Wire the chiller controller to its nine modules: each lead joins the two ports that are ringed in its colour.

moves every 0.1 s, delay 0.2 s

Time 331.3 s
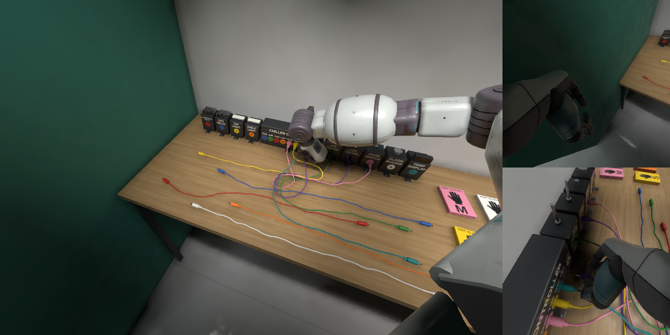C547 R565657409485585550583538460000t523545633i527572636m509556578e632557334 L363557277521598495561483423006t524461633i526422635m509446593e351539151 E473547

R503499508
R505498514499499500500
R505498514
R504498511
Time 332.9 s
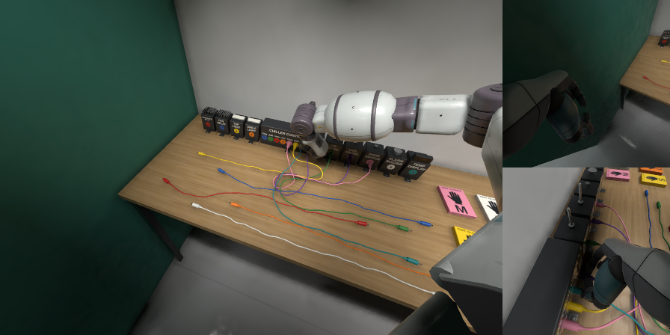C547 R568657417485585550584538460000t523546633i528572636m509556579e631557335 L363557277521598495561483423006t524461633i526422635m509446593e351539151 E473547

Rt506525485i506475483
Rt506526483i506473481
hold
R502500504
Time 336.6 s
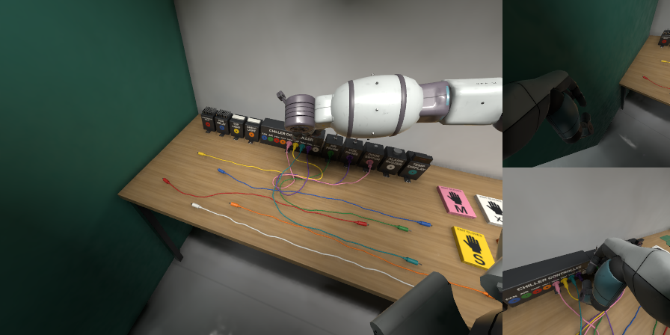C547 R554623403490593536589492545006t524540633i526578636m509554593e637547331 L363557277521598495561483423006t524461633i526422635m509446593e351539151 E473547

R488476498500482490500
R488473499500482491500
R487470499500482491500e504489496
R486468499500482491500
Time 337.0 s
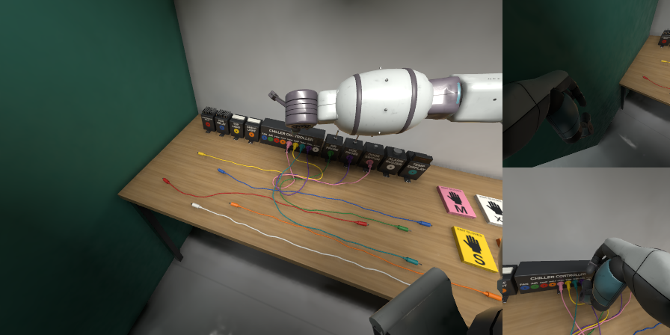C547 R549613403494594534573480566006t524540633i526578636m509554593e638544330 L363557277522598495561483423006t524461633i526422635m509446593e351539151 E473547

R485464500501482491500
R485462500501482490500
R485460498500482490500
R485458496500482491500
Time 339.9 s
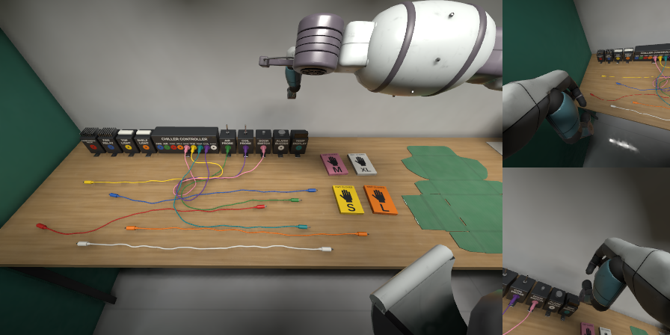C547 R535575399505594534513466593006t524540633i526578636m509554593e641534326 L363557277522598495561482423006t524461633i526422635m509446593e350539151 E473547

B480470453
B483473459
B486477464
B488481471
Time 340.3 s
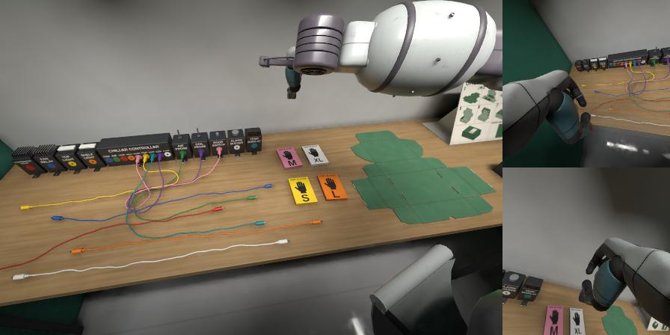C547 R535575399504594534513466593006t524540633i526578636m509554593e644534324 L362557277521598495561482423006t524461633i526422635m509446593e351539154 E473547

B491486478
B494491486
hold
hold
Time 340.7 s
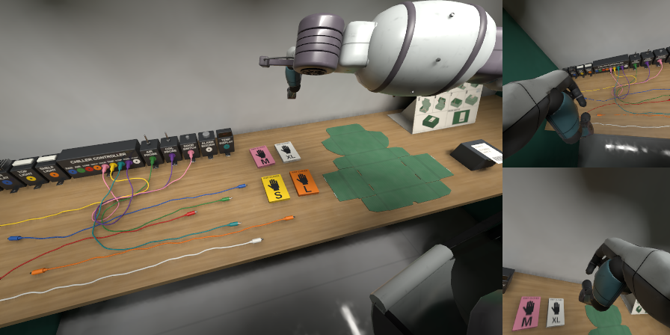C547 R535575400504594534513466593006t524540633i526578636m509554593e641534326 L362557277521598495561483423006t524461633i526422635m509446593e350539151 E473547

hold
hold
hold
hold
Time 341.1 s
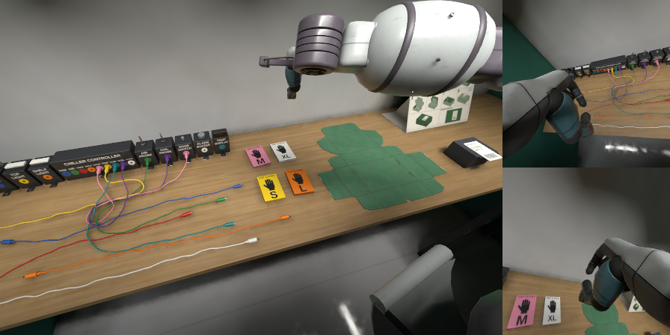C547 R535575399505594534513466593006t524540633i526578636m509554593e642534326 L363557277522598495561482423006t524461633i526422635m509446593e351539151 E473547

hold
hold
hold
L509505504
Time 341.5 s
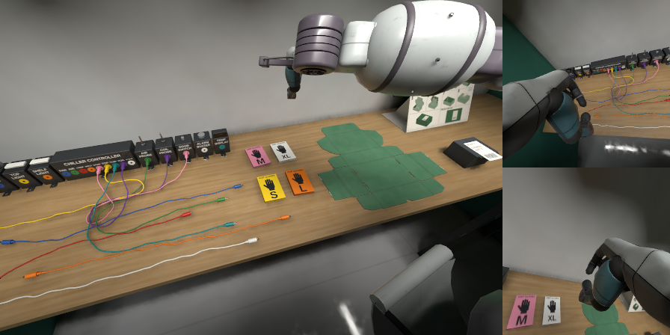C547 R535575400505594534513466593006t524540633i526578636m509554593e641534326 L363557277521598495561483423006t524461633i526422635m509446593e350539151 E473547

L521511509501501499500
L534519517502502499500
L539524526503503499500
L536527535503503498500
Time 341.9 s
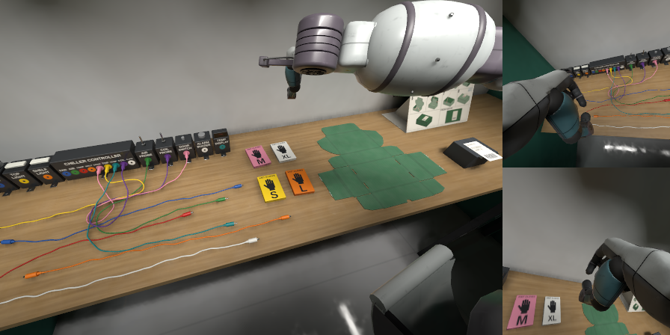C547 R535575400505594534513466593006t524540633i526578636m509554593e641534327 L370561280522597496560483422006t524461633i526422635m509446593e350539154 E473547

L529527543503502498500
L526526546503502498500
L529524545503502498500e491505544
L533523542503502498500e493505544
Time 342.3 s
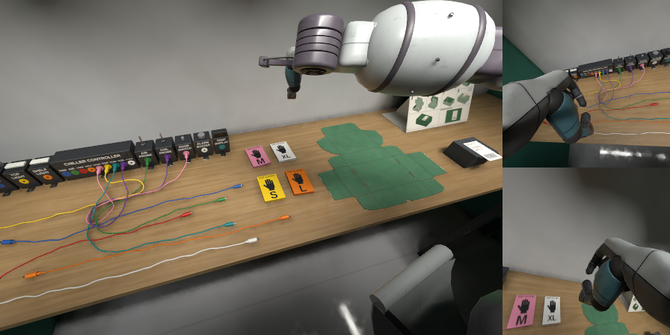C547 R535575399505594534513466593006t524540633i526578636m509554593e641534326 L383572296524597498556485419006t524461633i526422635m509446593e345542170 E473547

L537522539504502499500e495507544
L541523536503502499500e497510547
L543522535503502499500e499510548
L544521534503502499500e501511549
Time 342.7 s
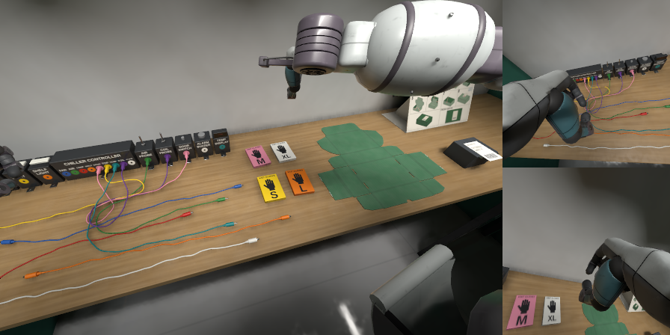C547 R535575400505594534513466593006t524540633i526578636m509554593e641534326 L396580311526597501554486417006t524461633i526422635m509446593e343544189 E473547

L545522531503502498500e503513547
L547521528503502498500e505514546
L548519526503502499500e508514548
L550520524503502499500e511514549
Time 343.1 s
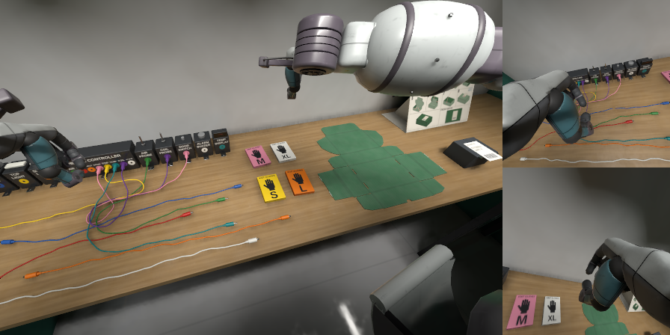C547 R535575399505594534513466593006t524540633i526578636m509554593e641534326 L414589324528596503551488415006t524461633i526422635m509446593e344549209 E473547

L551521521503502499500e513516547
L552519519503502498500e515516546
L553520516502502498500e517517546
L554521513502502499500e519519545
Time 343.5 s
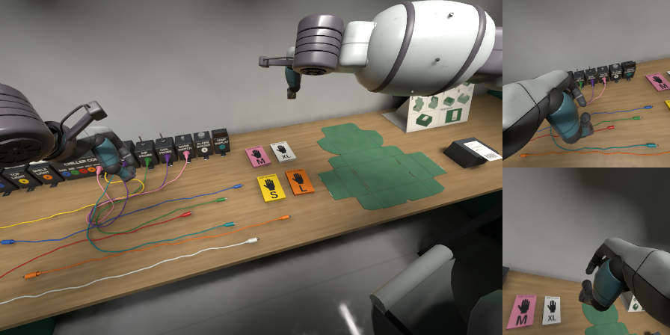C547 R535575400505594534513466593006t524540633i526578636m509554593e641534326 L435597334530595506548490413006t524461633i526422635m509446593e349556229 E473547

L555520511503502499500e522519543
L555521507503502499500e524521541
L554521505503502498500e525522539
L555522502503502498500e527523537
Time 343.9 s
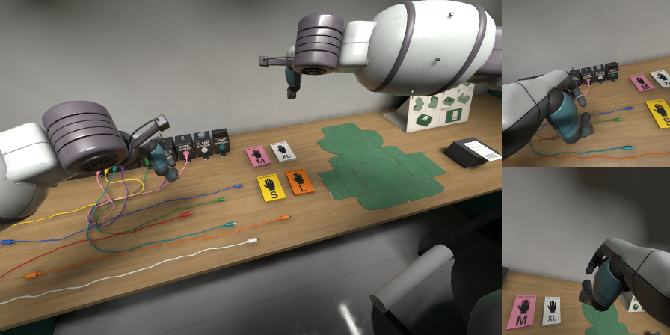C547 R535575400505594534513466593006t524540633i526578636m509554593e641534326 L457606340532595508546492411006t524461633i526422635m509446593e358563248 E473547

L554522500503502498500e529523535
L554522496503502499500e531524533
L554525493502502498500e532526530
L553524490503502498500e532527527
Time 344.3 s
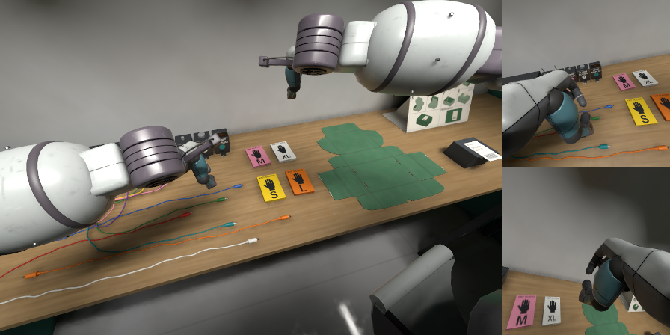C547 R535575400505594534513466593006t524540633i526578636m509554593e641534326 L482616340534593511543495410006t524461633i526422635m509446593e370573262 E473547

L552525488503503498500e533528524
L551528486503503498500e534530521
L549528488503502498500e535530518
L546531491503502498500e534530515
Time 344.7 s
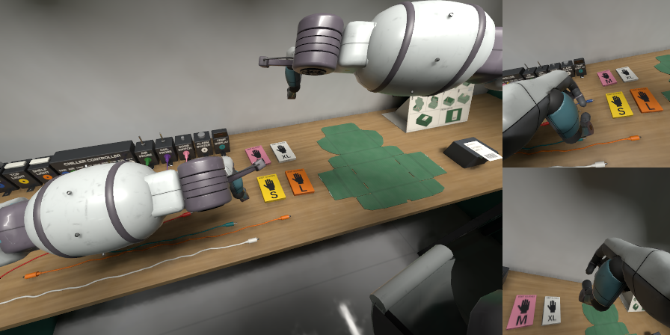C547 R535575399505594534513466593006t524540633i526578636m509554593e641534326 L501625336536592512540497408006t524461633i526422635m509446593e383584273 E473547

L542534496503502499500e532529511
L534538501502502499500e528527506
L525539505e522524502
L516542505e515523497
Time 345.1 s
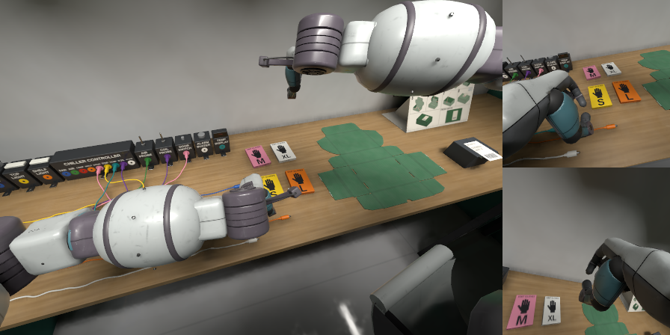C547 R535575400505594534513466593006t524540633i526578636m509554593e641534326 L520638334538591515537500407006t524461633i526422635m509446593e397596278 E473547

L509542504e510521493
L505534503e506516493
L502525501e503512494
L501513500e501506497
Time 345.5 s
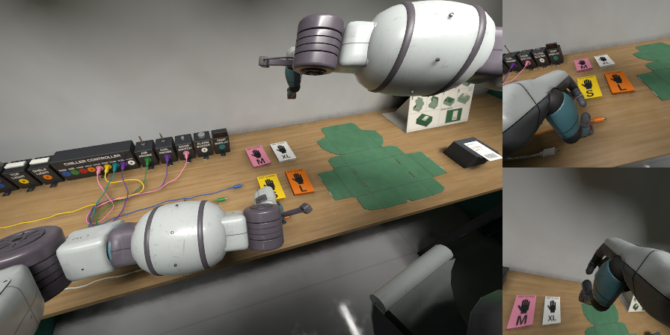C547 R535575400505594534513466593006t524540633i526578636m509554593e641534326 L527656336539591515536499407006t524461633i526422635m509446593e402604277 E473547

hold
hold
hold
L508506502500506500500
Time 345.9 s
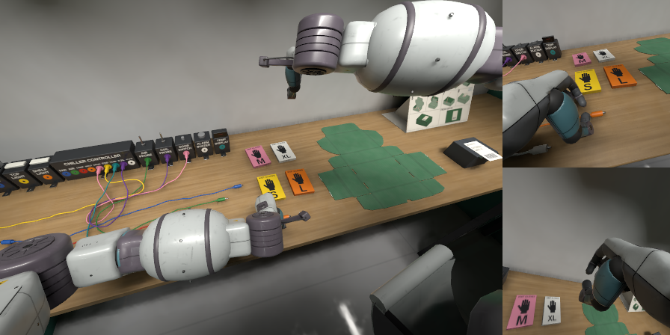C547 R535575400505594534513466593006t524540633i526578636m509554593e641534326 L527659336539591515536500407006t524461633i526422635m509446593e403605276 E473547

L515511504500511500500
L516515505500510500500
L511514503500507500500e504500503
L506514501e502502500
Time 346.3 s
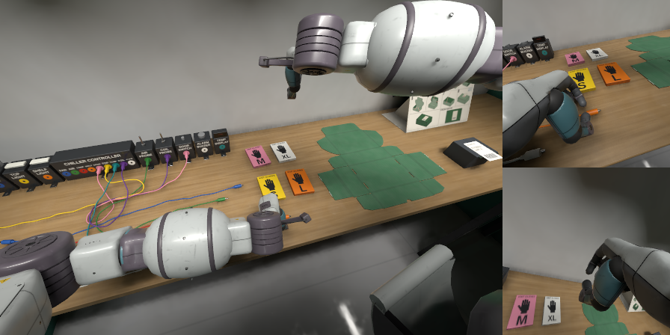C547 R535575400505594534513466593006t524540633i526578636m509554593e641534326 L532664337540591510525500403006t524461633i526422635m509446593e404605277 E473547

L502511500e500503498
L500507500500500499500
hold
hold
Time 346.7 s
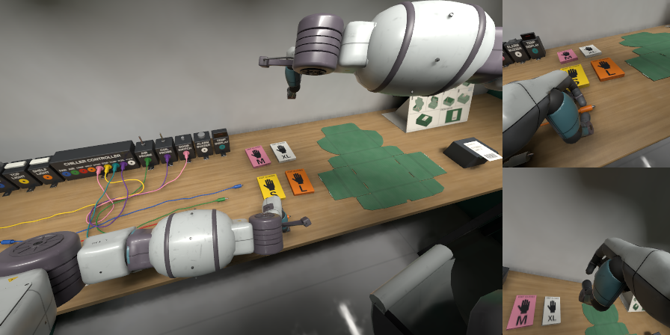C547 R535575400505594534513466593006t524540633i526578636m509554593e641534327 L533667337541591509523500403005t524460633i526422635m509446593e405606277 E473547

hold
Lt499498501i500503500
Lt500497501i501505500
hold
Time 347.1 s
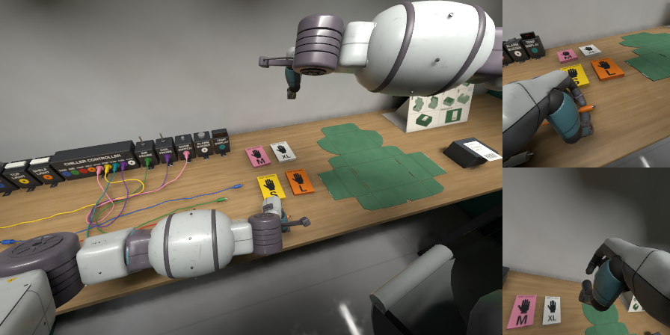C547 R535575400505594534513466593006t524540633i526578636m509554593e641534327 L533667337541591509523499403005t524460633i526423635m509446593e405606277 E473547

Lt500497500i501505500
Lt499497500i499500500
Lt499498499i500503499m500500499
Lt500494497i501506496m500500496
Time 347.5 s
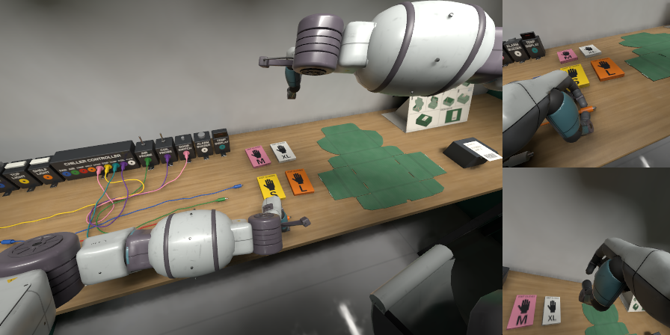C547 R535575400505594534513466593006t524540633i526578636m509554593e641534327 L533667337541591509523499403001t525457633i527427636m509446593e405606277 E473547

Lt501491496i502510495
Lm500500496
Lt501491497i502510496m500500496
Lm500500496
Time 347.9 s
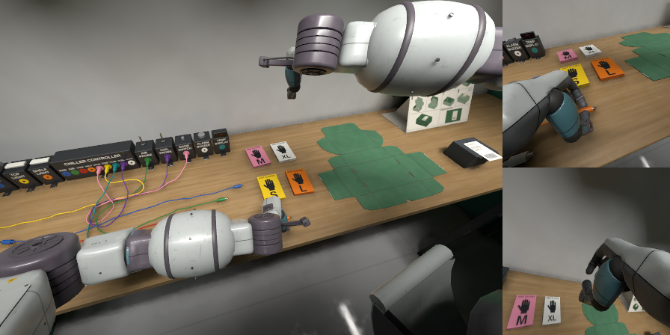C547 R535575400505594534513466593006t524540633i526578636m509554593e641534326 L533668337541591509523499403000t525456632i527429634m509446589e405606277 E473547

Lm500500496
Lt500490496m500500496
hold
L500499500m500500496
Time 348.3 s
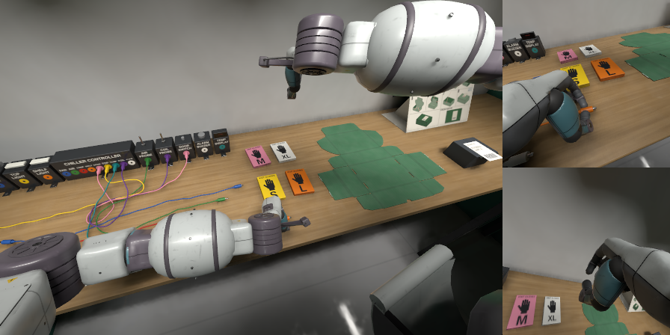C547 R535575400505594534513466593006t524540633i526578636m509554593e641534327 L533667337541591509523500403000t525457632i528429635m509446584e405606277 E473547

L499495500
L500487501t501492497i501508496m500499497
L500480501t501495498i500505498e497489506
L500475500t501496498i500504498m500499499e497486508
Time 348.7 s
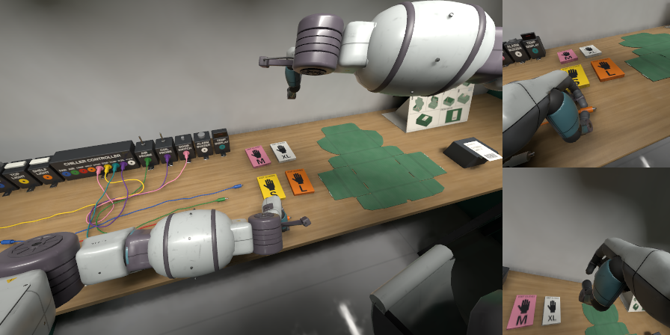C547 R535575400505594534513466593006t524540633i526578636m509554593e641534326 L533665337541591510523500403000t524456633i527429635m509445580e405605277 E473547

L500472500e497485508
L500477500e498489506
L501487500
hold
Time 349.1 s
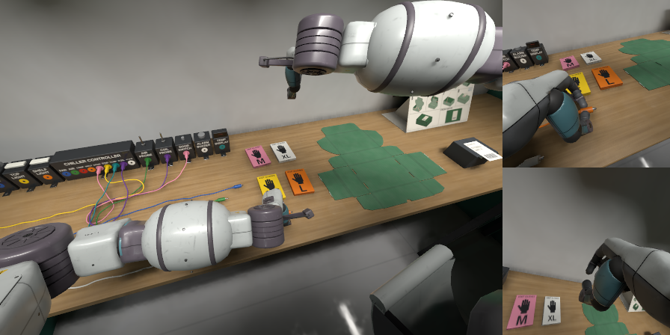C547 R535575400505594534513466593006t524540633i526578636m509554593e641534326 L533655337541591510523500403000t524457633i527429635m509445579e404600280 E473547

hold
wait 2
L490494501500498500500
L479486502500495499500
L465477504499492498500e475489489
